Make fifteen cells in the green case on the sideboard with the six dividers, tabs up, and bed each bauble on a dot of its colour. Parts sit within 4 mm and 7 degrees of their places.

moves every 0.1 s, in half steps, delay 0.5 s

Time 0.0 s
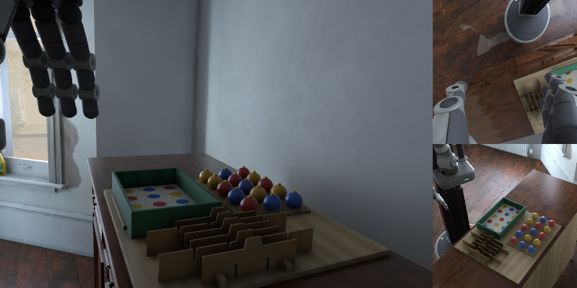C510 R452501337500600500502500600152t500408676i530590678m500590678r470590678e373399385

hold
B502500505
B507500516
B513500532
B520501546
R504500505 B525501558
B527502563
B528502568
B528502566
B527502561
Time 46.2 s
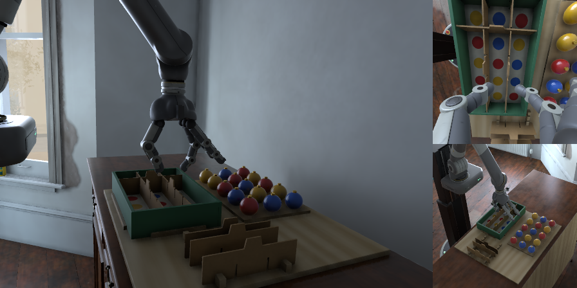C510 R480543442501600500591499541043t500465676i530624657m500531678r470623659e414403425

R558502417
R554502421
R547502432
R541502444
R532500456
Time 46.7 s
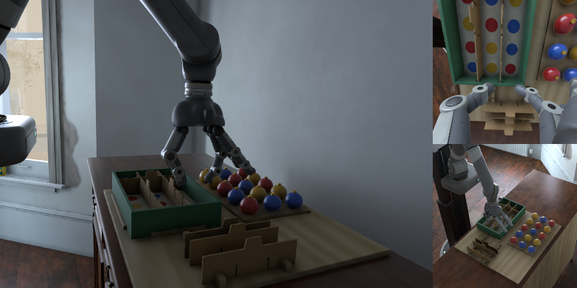C510 R497543419501600500591499541043t500465676i530624657m500531678r470623659e425408417

R520500470
R512500482
hold
hold
hold
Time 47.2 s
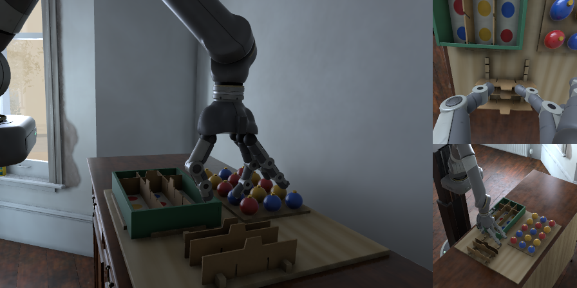C510 R510544401500600501591500541043t500465676i530624657m500531678r470623659e432414411

R499514503
R501530502
R501536502
R501534502
R499528503
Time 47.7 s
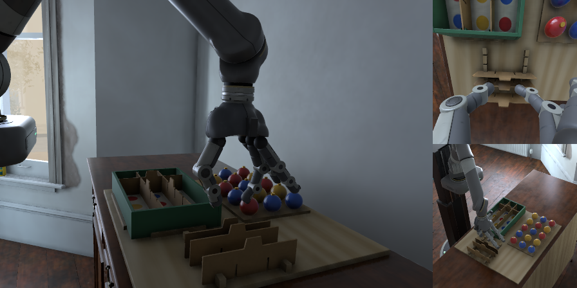C510 R513544396500600500591499541043t500465676i530624657m500531678r470623659e434415409

R499524503
R500518500
R500510500
R500504500
hold
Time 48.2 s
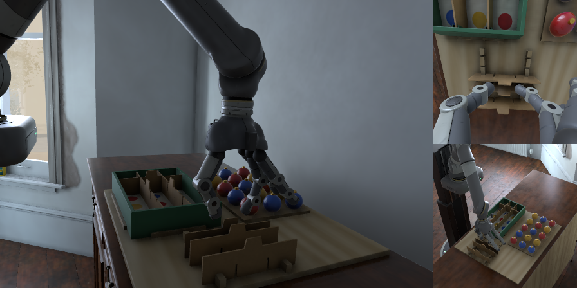C510 R513551396500600500591500541043t500465676i530624657m500531678r470623659e438418408

Rt500505500m500496500r500502498
Rm500495500
Rt500506500m500495500
Rt500506500m500495500
Rt500506500m500495500
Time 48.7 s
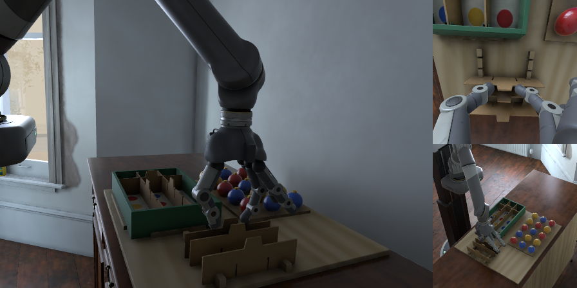C510 R513555397501600500591499541043t500465676i530624657m500531678r470623659e439420408

Rt500506500m500499500
Rt500506500m500501500
Rt500502499m500496499
Rt500503498i500497503m500490497r500501499
R500502500t500504498i500494505m500487496r500498502
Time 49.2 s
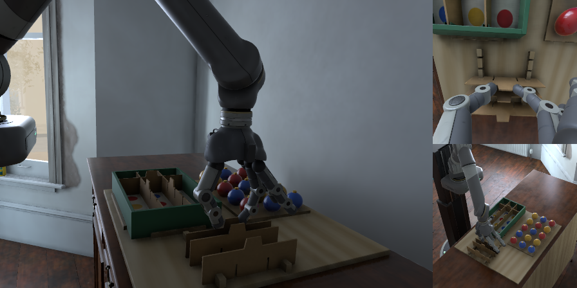C510 R513555397501600500591499541031t500472676i530624657m500526678r470622660e439420408

R500500500t500506498i500493506m500488496r500495504
R499490498t500507498i500492506m500488497r500494505
R500478500t500508497i500492506m500487496r500493505
R500462500t500509497i500492506m500487496r500493505
R500446500i500492505r500494504
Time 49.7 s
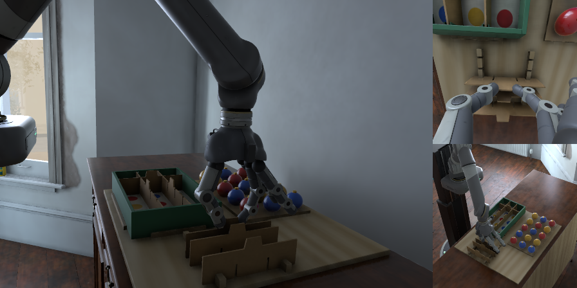C510 R513555397501600500591499541026t500475676i530623658m500525678r470621660e439420408

R500434500i500492505r500493505
R500430500i500492505r500493504
R498442501i500492505
R498458501499500503500i500492504r500498501
R500478500i500494503r500496502
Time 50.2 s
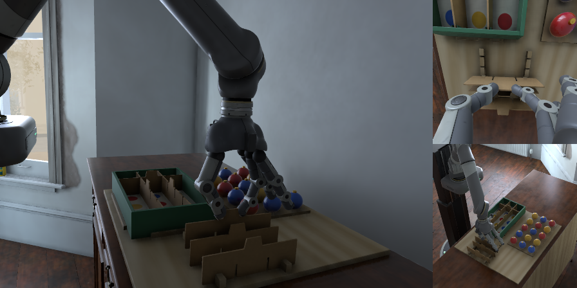C510 R513547397501600500591499541025t500475676i530610668m500523678r470611668e436417409

Ri500495502r500495502
R502500499
Ri500497501r500496502
R497500503r500495502
R487500516
